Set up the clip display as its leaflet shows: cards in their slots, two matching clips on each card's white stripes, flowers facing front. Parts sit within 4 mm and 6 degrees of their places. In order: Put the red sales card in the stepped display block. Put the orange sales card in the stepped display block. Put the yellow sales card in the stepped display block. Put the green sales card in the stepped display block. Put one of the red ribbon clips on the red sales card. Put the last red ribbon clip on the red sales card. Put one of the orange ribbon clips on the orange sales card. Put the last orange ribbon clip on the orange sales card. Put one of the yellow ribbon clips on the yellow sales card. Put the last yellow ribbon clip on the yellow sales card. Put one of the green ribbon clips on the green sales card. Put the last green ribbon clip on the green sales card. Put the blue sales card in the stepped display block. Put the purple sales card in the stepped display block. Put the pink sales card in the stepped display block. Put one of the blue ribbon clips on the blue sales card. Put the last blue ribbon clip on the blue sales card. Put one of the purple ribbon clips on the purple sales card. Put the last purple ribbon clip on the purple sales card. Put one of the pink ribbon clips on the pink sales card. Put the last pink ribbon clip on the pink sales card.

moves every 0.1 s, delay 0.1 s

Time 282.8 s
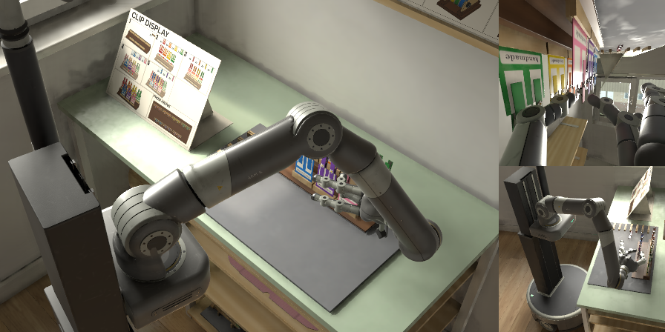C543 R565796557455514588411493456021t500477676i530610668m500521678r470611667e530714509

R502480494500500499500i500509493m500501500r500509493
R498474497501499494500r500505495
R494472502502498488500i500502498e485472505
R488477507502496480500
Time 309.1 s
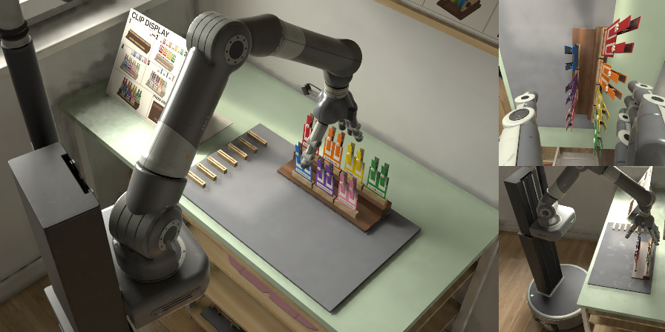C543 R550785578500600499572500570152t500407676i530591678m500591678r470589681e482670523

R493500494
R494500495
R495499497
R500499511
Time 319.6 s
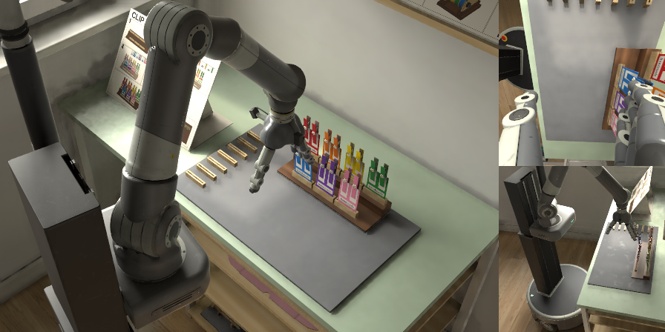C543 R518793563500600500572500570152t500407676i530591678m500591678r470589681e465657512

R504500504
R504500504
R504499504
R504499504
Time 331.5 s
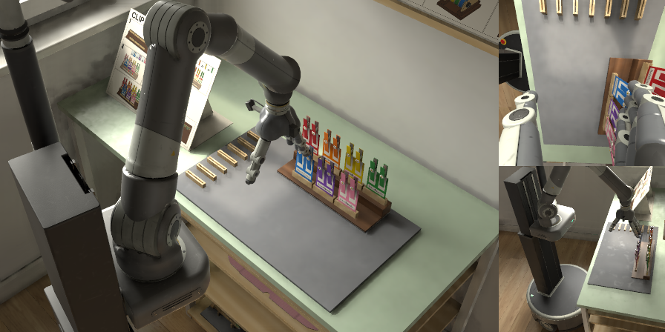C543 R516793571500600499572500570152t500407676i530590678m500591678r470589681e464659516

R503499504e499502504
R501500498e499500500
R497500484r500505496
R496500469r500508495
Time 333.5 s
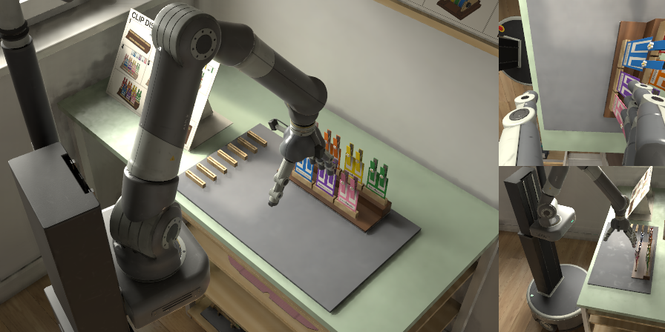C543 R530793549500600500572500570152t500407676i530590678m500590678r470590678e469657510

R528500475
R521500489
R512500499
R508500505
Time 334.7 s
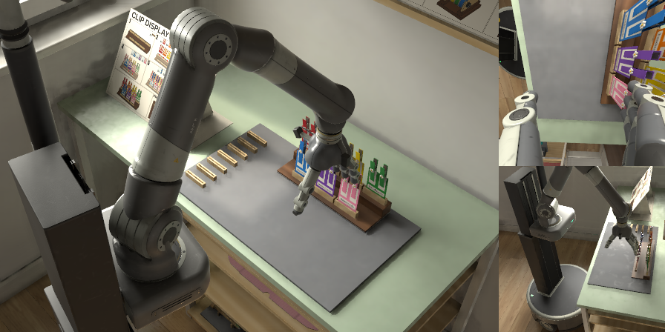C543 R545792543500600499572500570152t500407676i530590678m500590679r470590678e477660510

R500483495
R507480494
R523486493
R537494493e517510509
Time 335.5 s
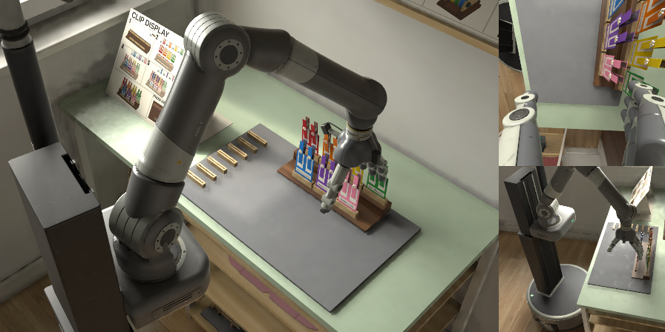C543 R562785537500600499572501570152t500407676i530590678m500591678r470590678e483662510

hold
R500500500
hold
hold
R503501503
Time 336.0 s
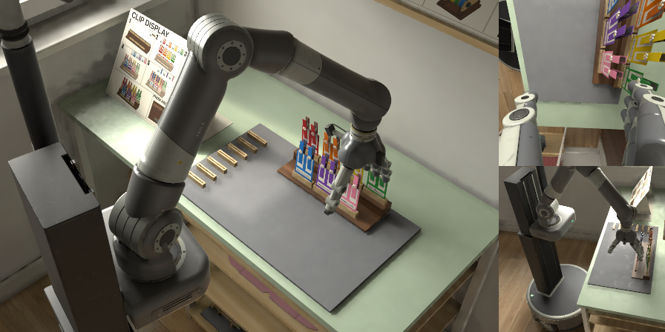C543 R563785537500600500572500570152t500407676i530590678m500591678r470590678e484663510

R506502505
R506502506
R506500506
R505499505501500500500
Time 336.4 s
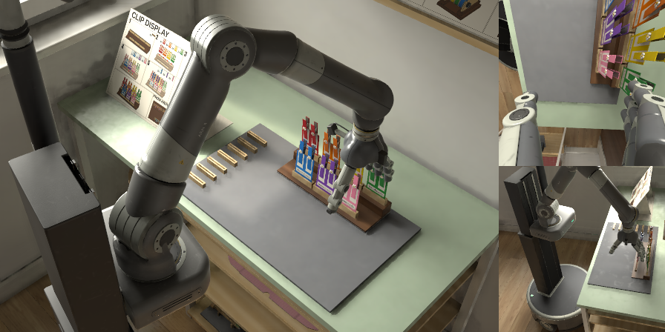C543 R565786539500600499572500570152t500407676i530590678m500591678r470590678e486664511

R505500505
R506500505
R505500506
R505500506
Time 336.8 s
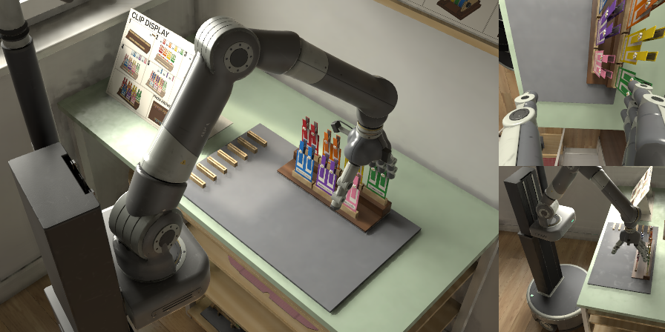C543 R568786541500600500572500570152t500407676i530590678m500591678r470590678e488666512

R505500504
R504500502
R499499500
R483499496
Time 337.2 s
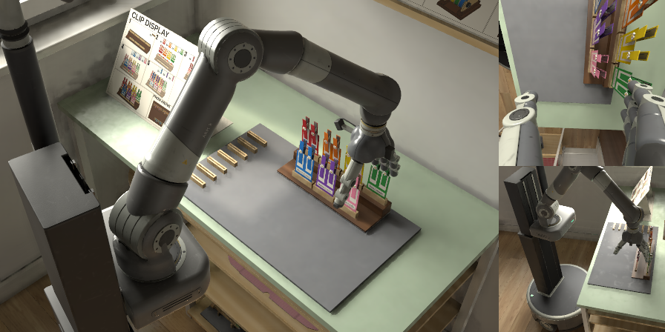C543 R570786543500600500572500570152t500407676i530590678m500590678r470590678e489667513

R467499495
R459499509
R461499525
R475501528
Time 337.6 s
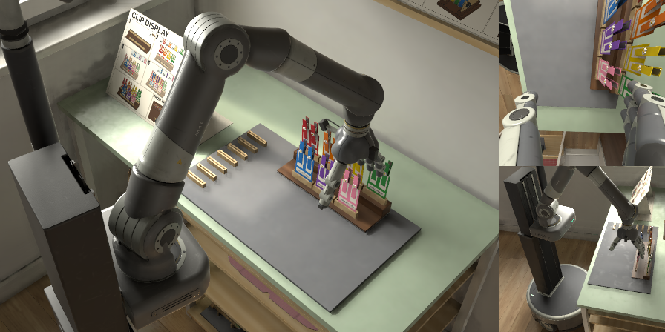C543 R558785543500600501572499570152t500407676i530590678m500590678r470590678e481662511

R489501521
R500501513
R504500508
R506500505
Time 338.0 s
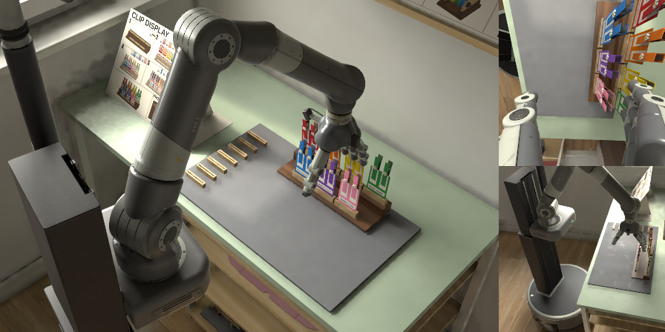C543 R551786553500600500572500570152t500407676i530590678m500590678r470590678e478662513

R506500505
R506500505
R505500506
R505500506
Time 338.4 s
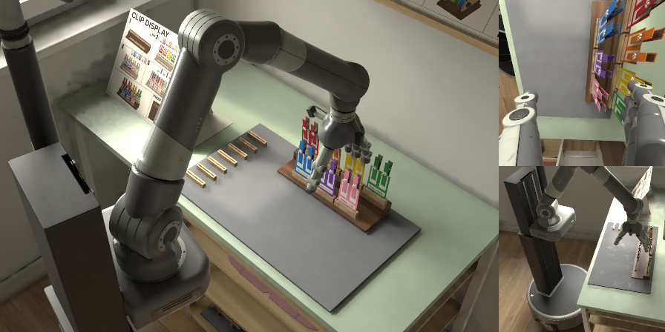C543 R554786555500600500572500570152t500407676i530590678m500590678r470590678e480664515

R505500505
hold
R498500500
R483499495
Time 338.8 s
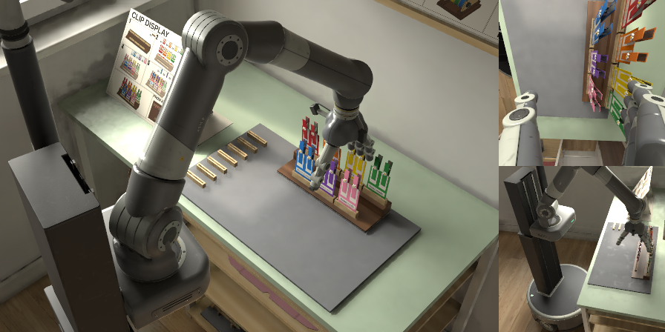C543 R556786557500600500572500570152t500407676i530590678m500590679r470590678e482665516

R468499494
R459498509
R461499526e479495506
R475501529
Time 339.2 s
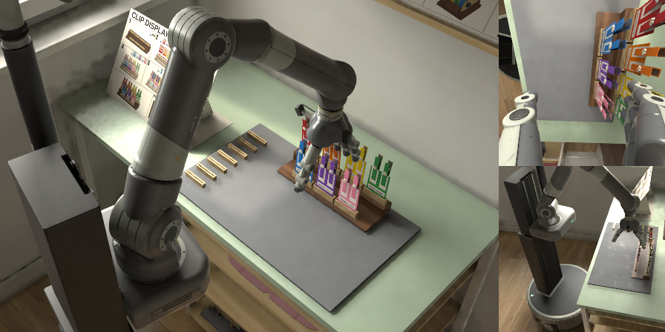C543 R544785558500600501572499570152t500407676i530590678m500590678r470590678e475661513

R490502521
R501501512
R504500507
R505500506
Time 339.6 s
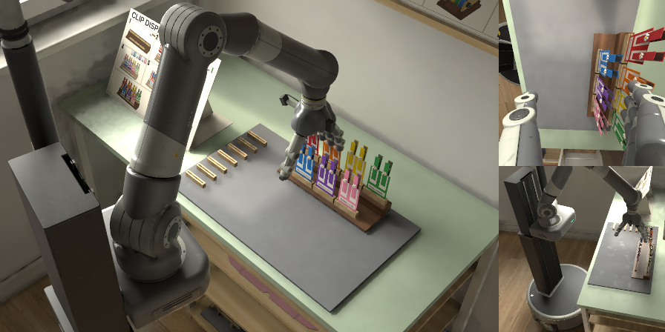C543 R537786567500600500572500570152t500407676i530590678m500590678r470590678e472662518

R506500505
R506499505
R505500505
R505500505
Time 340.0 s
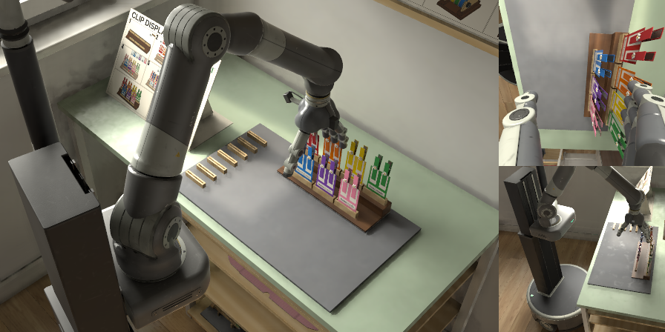C543 R540786570500600500572500570152t500407676i530590678m500590678r470590678e473663519

R505500505
R503500503
R499500500
R484499496
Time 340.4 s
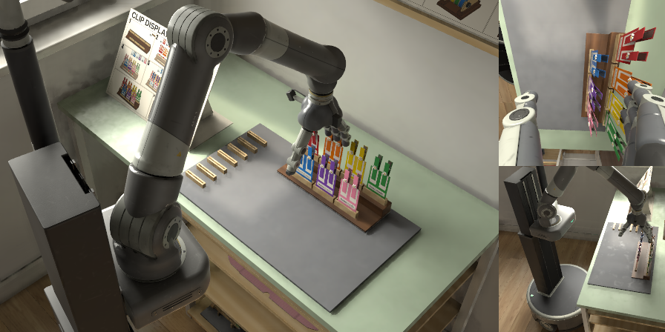C543 R542786572500600500572500570152t500407676i530590678m500590679r470590678e475665521

R467499495
R458498509
R461499525
R475501528
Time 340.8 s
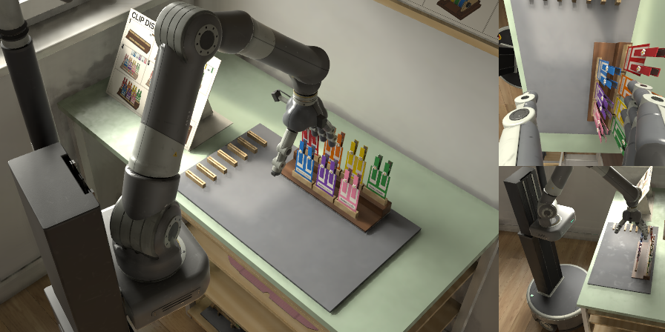C543 R530785572500600501572499570152t500407676i530590678m500590678r470590678e468661518

R490502521
R501501512
R504500507
R505499506
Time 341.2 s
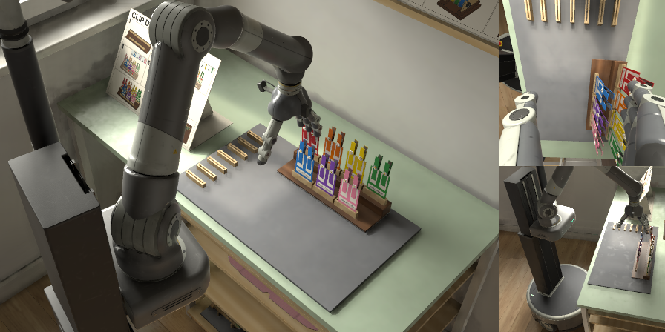C543 R523786582500600500572500570152t500407676i530590678m500591678r470590678e466662522

R506500505
R506501505
R506500505
R505499505
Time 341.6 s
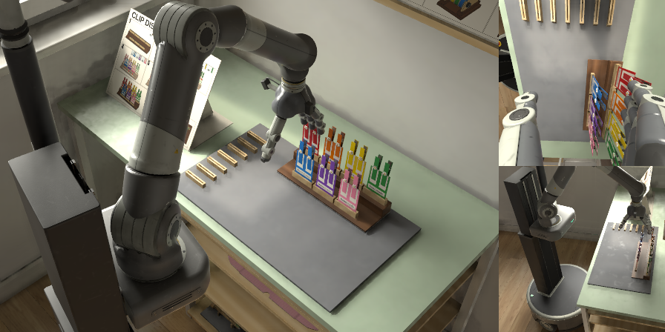C543 R526786584500600500572500570152t500407676i530590678m500591678r470590678e468664524

R505499505
R504500503
R501500501
R499494499
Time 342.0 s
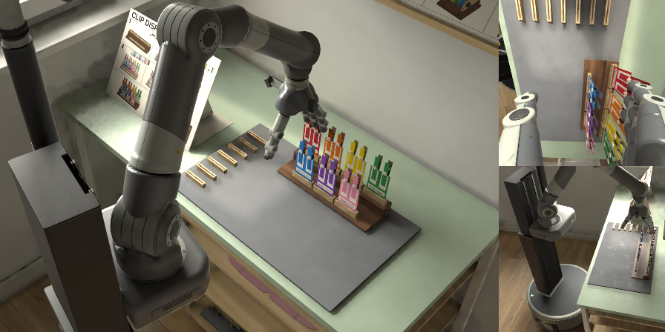C543 R528786586500600500572500570152t500407676i530590678m500590679r470590678e469665525

R498487498m500501499
R499479498
R501476502
R507480514
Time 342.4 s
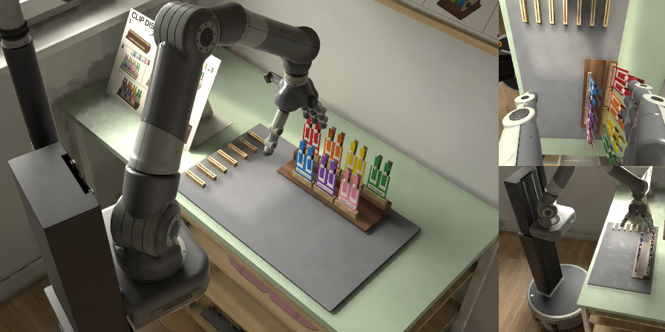C543 R527780585500600500572500570152t500407676i530590678m500590678r470590678e468663522

R511487524
R509493519
R504497509
R501498502
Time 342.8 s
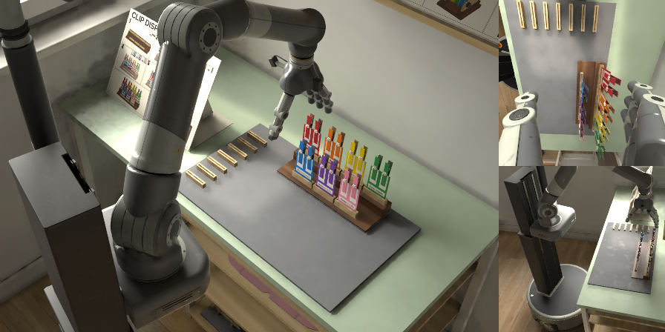C543 R531774593500600500572500570152t500407676i530590678m500591678r470590678e469666525

hold
hold
hold
hold
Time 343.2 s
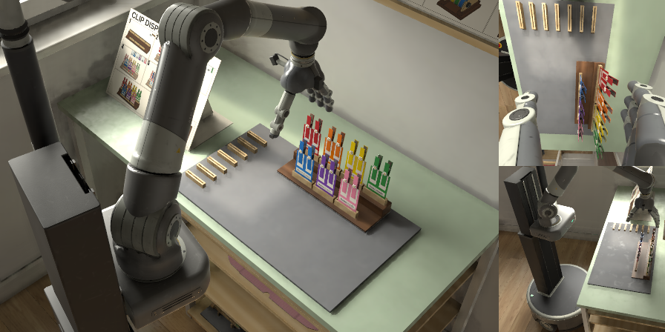C543 R531773593500600500572500570152t500407676i530590678m500591678r470590678e470666526

Ri500506497r500506498
Ri500517492r500517492
Ri500517491r500519490
Ri500522487r500527482
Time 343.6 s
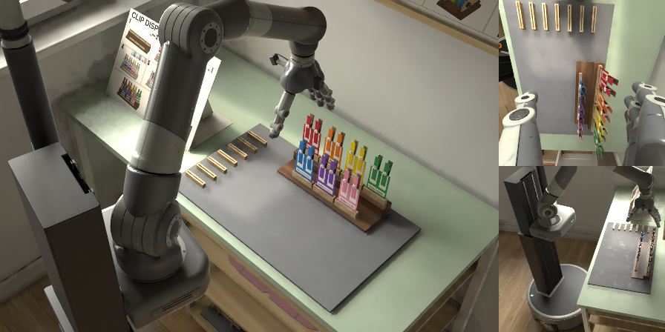C543 R531773593500600500572500570152t500407676i530601674m500591678r470601674e470666526

Ri500518488r500520485
Ri500515489
Ri500508493r500505496
hold
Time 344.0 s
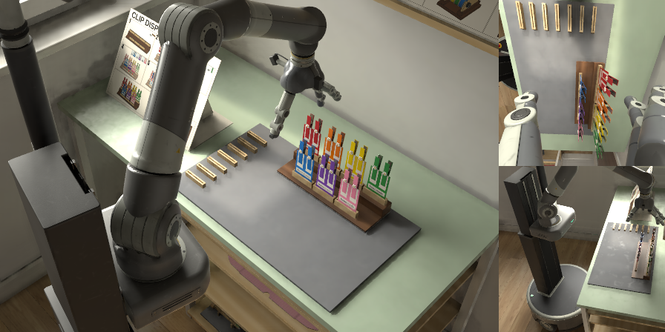C543 R531773593500600500572500570152t500407676i530622660m500591678r470623658e470666526

Rt500505500m500495500
R502501503499500500500t500512500m500487500
R504502506499500501500m500488500
R505503507t500510499m500489500
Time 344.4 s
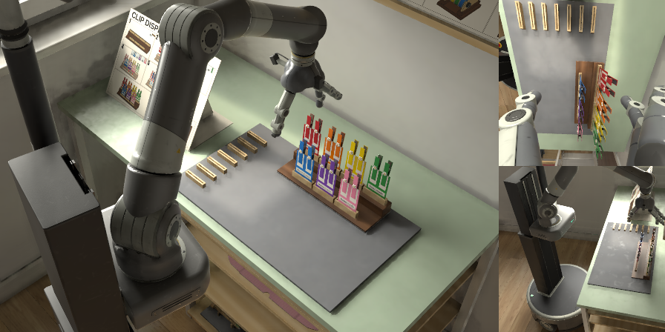C543 R532774594500600500572500570142t500415677i530622659m500581678r470625657e470667527

R505503507499500501500t500508499m500488500
R504502506t500507500m500488500
R504502507499500501500t500507500m500488500
R505502507t500507500m500488500
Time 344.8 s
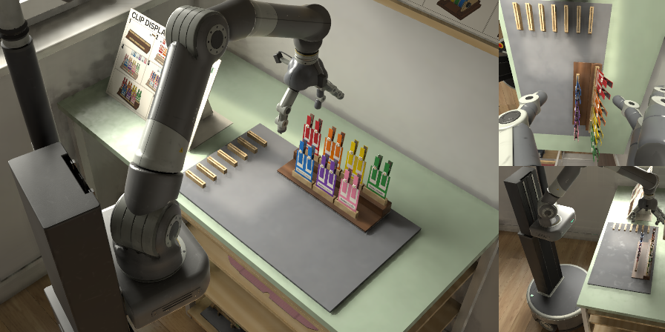C543 R534775597498600498572502570119t500425676i530622659m500567678r470625657e472670530

R505503506499500501500t500507500m500488500
R505502507t500508499m500488500
R504502507t500509499m500488500
R504502507499500501500t500509500m500488500
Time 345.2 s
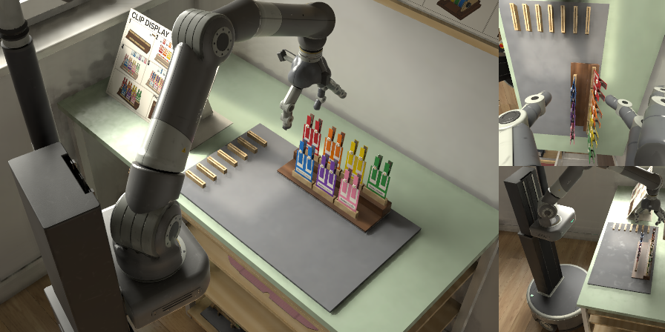C543 R536776601497600497572504570095t500433676i530622659m500552678r470625657e475674533

R504502507t500510500m500488500
R505503507t500510500m500488500
R505502507500500501500t500510500m500488500
R504502507499500501500t500509500m500488500
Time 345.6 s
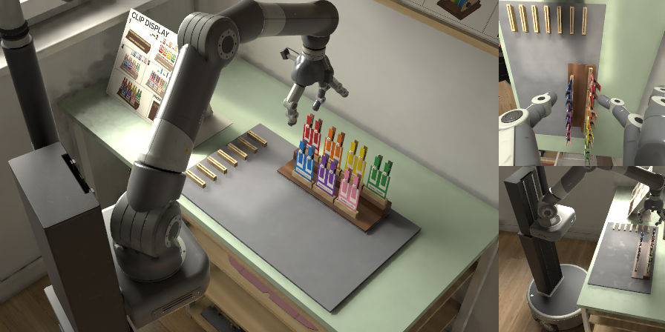C543 R538777604496600496572506570070t500444676i530622659m500538678r470625657e477677536

R505503507499500501500t500511500m500488500
R504503506t500512500m500495500
R504502506499500501500t500512500m500494500
R504502507t500512500
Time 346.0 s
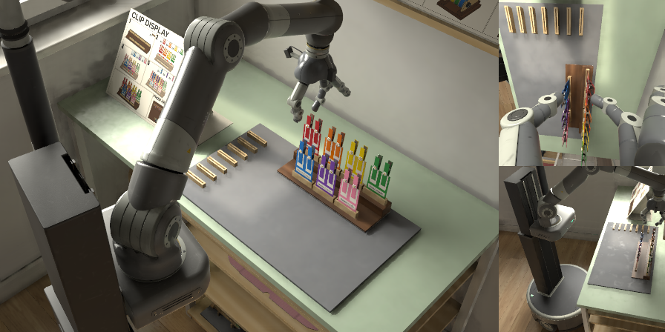C543 R540778607494600494572508569047t500456676i530622659m500526678r470625657e480681539

R505502508t500512500
R504502507500500501500t500513500
R504501505499500501500t500502499m500496499
R503501503t500507498i500500499m500487496r500498502
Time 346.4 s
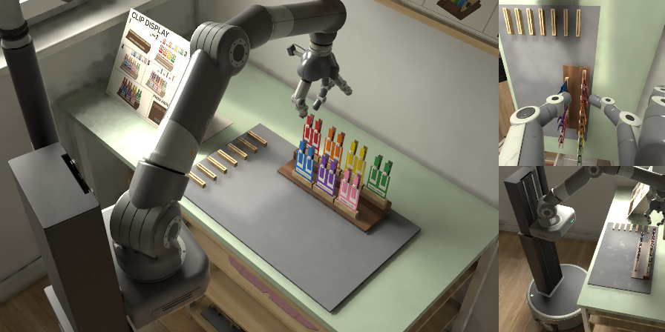C543 R541779610493600493571510569030t500470676i530622659m500523678r470625657e483686542

R501501502t500503500i500502498m500499500r500500499
Rt500508498i500501499m500492497r500498501
Rt500501501i500505496m500507502r500501499
Rt500502501
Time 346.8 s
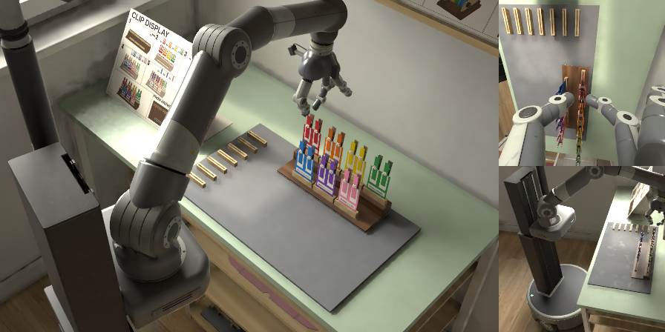C543 R542779610493599492571510569017t500475675i530620661m500515676r470620661e484688543

Rr500503497
Rt500499501m500505501r500505496
R501501500
R501503500
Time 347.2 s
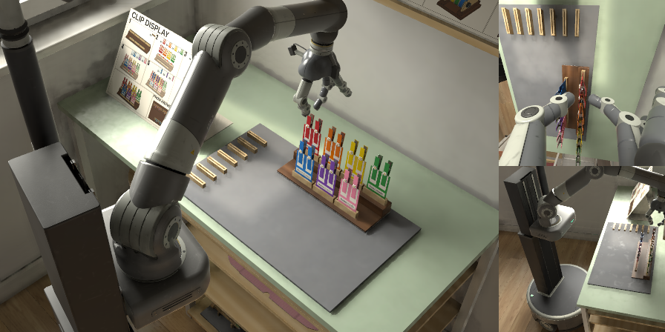C543 R542779611493599493571510569025t500474676i530624657m500523678r470621660e484688543

R501507501t500499500m500501500
R501510501
R500512500
R499512499501501500500e498502503
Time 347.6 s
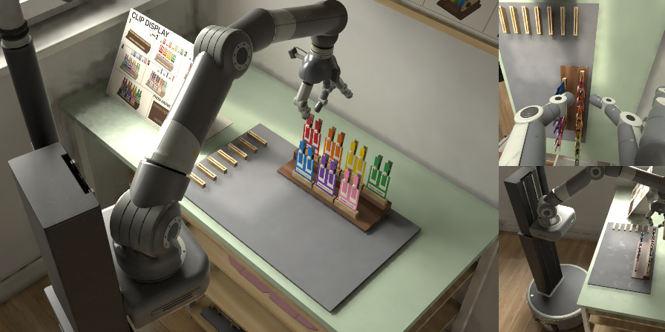C543 R542783611493599492571510569027t500474676i530625657m500524678r470623658e484689544

R499510499
R499507500500500500500
R500503500
hold
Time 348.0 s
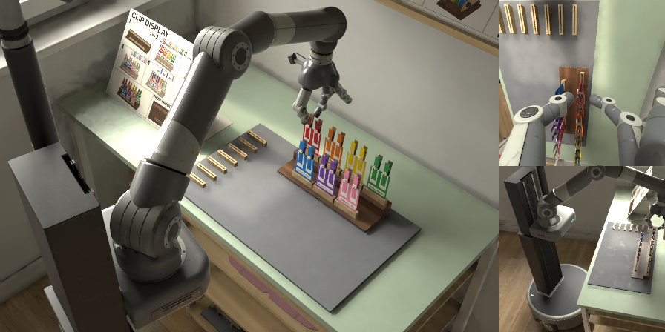C543 R542787611493599493572510569028t500473676i530625657m500524678r470623658e484690545

hold
Rt500505500m500495500r500501499
R499500499t500506500
Rt500506500m500495500
R499499499t500506500m500494500r500502498
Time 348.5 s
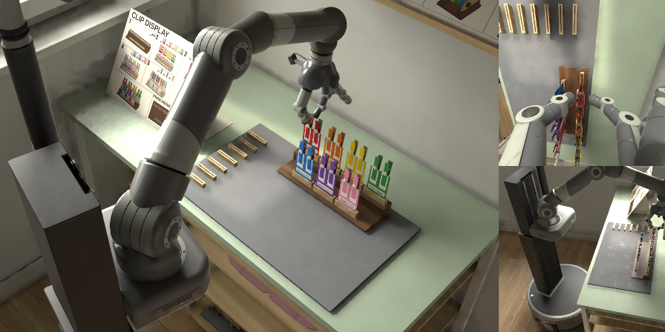C543 R542787610493599493572510569021t500476676i530625657m500521678r470623659e484690545

Rt500506500m500495500
R500500499t500506500m500494500
Rt500502499m500498499
Rt500508496i500498502m500487494r500501499
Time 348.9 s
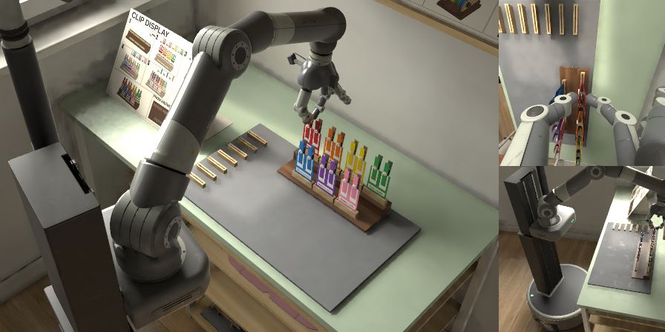C543 R542787610493599493572510569011t500482677i530625657m500516679r470622659e483690544

Rt500515493i500494505m500476488r500497502
Rt500521490i500492506m500469484r500493505
Ri500492506m500473486r500492506
Ri500492506r500495504
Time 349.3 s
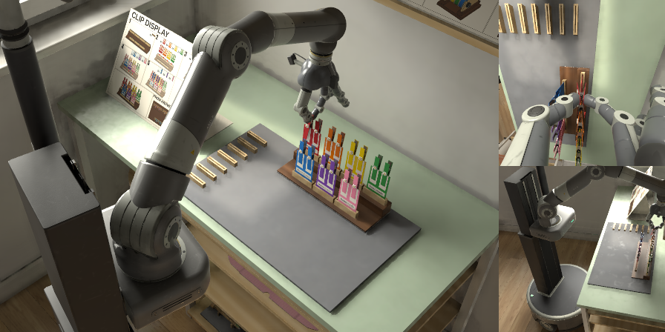C543 R542787610493599493572510569003t500486675i530617663m500511676r470613667e483690544

R499499500501500500500i500492505m500473487r500498501
R499498499501500499500i500492505
R499497499501500499500i500492505r500499500
R499498499501500499500i500492505r500495503
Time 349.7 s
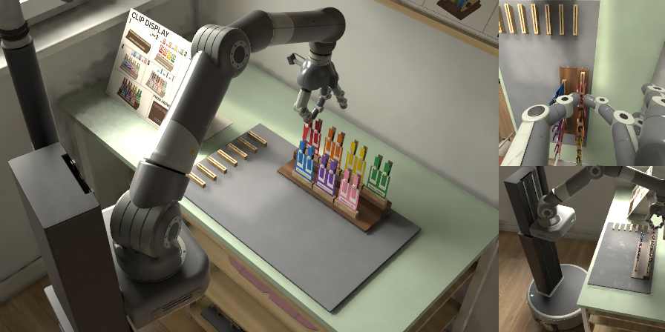C543 R541786610494600494572509569002t500486675i530608669m500511677r470608670e483689544

Ri500492505r500493504
Ri500492504r500493504
hold
Ri500496502r500496502
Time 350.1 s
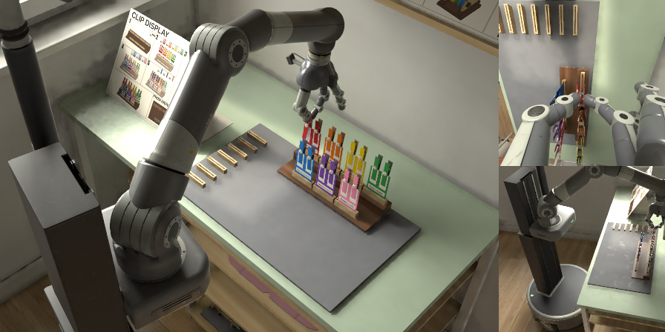C543 R541786610494600495572508569002t500486675i530599675m500511677r470602673e482688543

Rt500514494m500480490r500498501
Rt500505498i500501500m500493497r500501500
R501500501t500499500i500502499m500501500r500502499
Rt500498500m500502500
Rt500497500m500502500
Rt500497499m500501499
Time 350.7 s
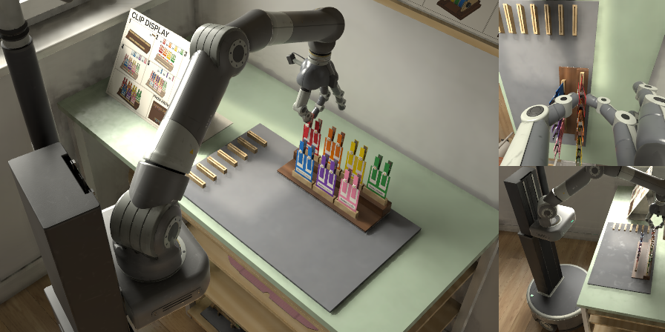C543 R541786610494600495572508569010t500483675i530598675m500516678r470601674e482688543

Rt500491500i500513493m500507500r500512493
Rt500490500i500516490m500509500r500515490
Rt500493501i500516490r500517488
R501499500t500498500i500514490m500503500r500510492
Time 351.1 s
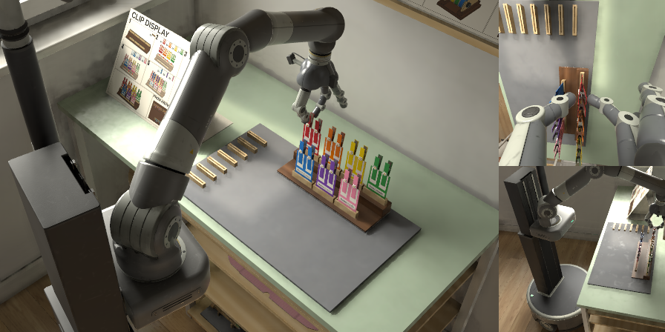C543 R541786610494600495572508569023t500476675i530608670m500522678r470612668e482688543

R502500500i500511491r500510492
R506501496499500500500r500505496
R510502490498500500500r500504496
R512502488498500500500i500502498
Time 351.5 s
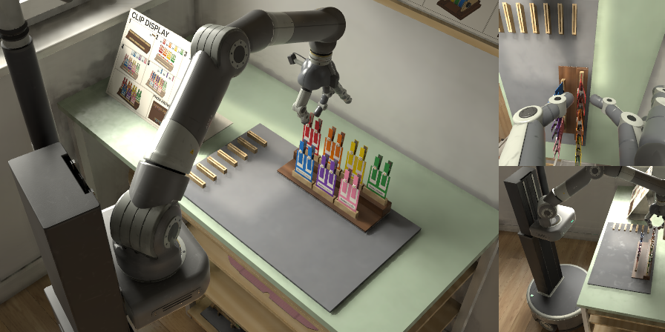C543 R543786610494600494572508569028t500473675i530622659m500525678r470622660e483689544

R511502489498500500500
R507501493
hold
hold
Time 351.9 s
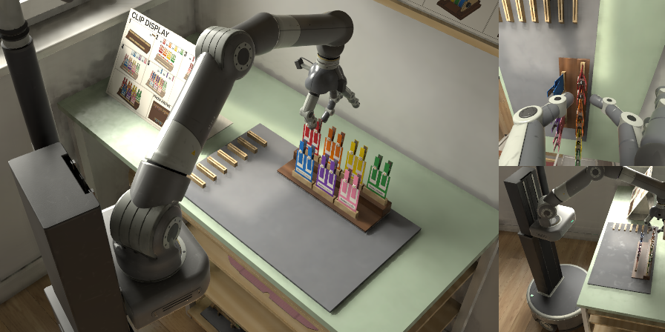C543 R547787605494599491572510569028t500473675i530624657m500525678r470624657e485689543

R500500500
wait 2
R500499499t500503500m500497500
Rt500504500m500496500
hold
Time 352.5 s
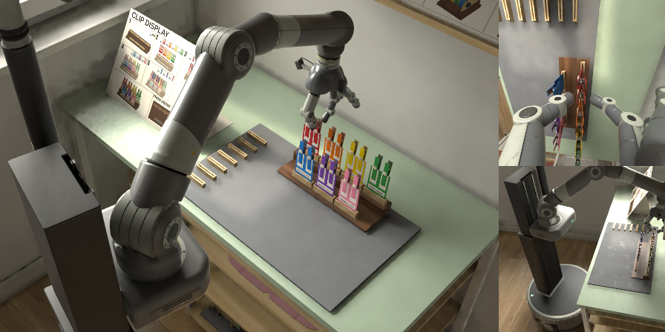C543 R547787605494599491572510569027t500474675i530624657m500524678r470625657e485689543

R500500499t500504500m500496500
Rt500504500m500496500
Rm500496500
Rt500504500m500496500
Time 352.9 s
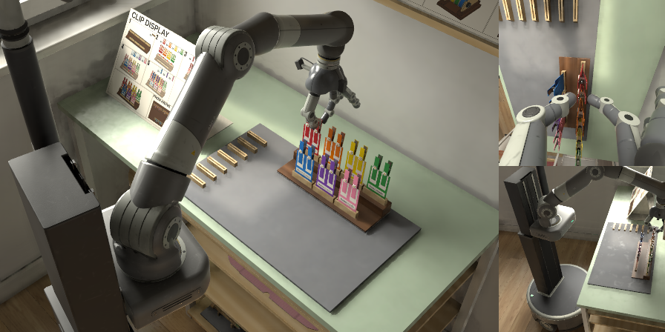C543 R547786605494599491572510569018t500478675i530624657m500520678r470625657e485689543

Rm500496500
Rt500504500m500496500
Rt500502500m500496499
Rt500509496i500496504m500484493r500495505
Rt500516493i500493506m500474487r500493506
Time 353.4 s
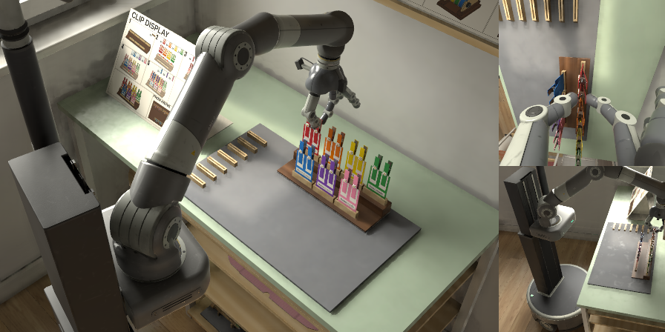C543 R547786605494599491572510569011t500482676i530624657m500516678r470625657e485689543

R500498499502500500500t500519491i500493506m500471485r500493506
R500497498503500500500t500518492i500492506m500475488r500492506
R500497498503500500500i500492506r500492506
Ri500492506r500492506
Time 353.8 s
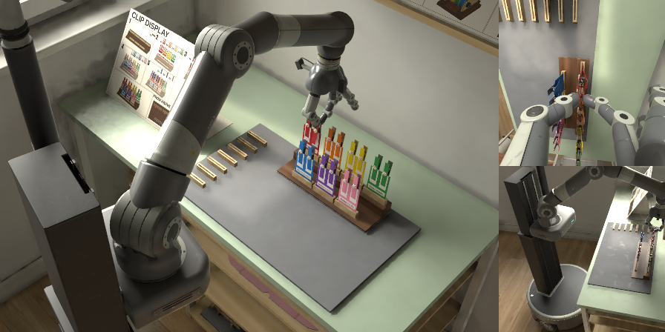C543 R547786604494600494572509569002t500485674i530617664m500511676r470617663e485687542

Ri500492505m500475487r500492505
Ri500492505r500492505
Rt500513495i500495503m500481491r500496503
Rt500504498i500502499m500493497r500502499
